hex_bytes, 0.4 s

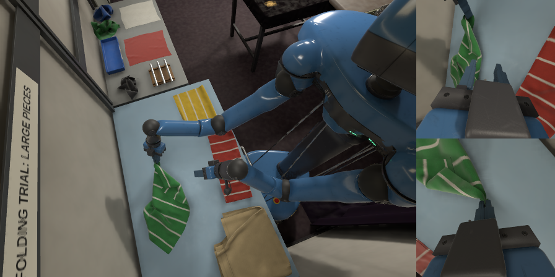R -302 959 312, -12 93 -35, -94 0 33, 3. L -64 869 220, -65 74 14, 74 58 34, 43. Base. Camera 1826, -4 91 41, 100 4 0

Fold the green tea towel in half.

800800800800800800F028008008008008008008B8803806803
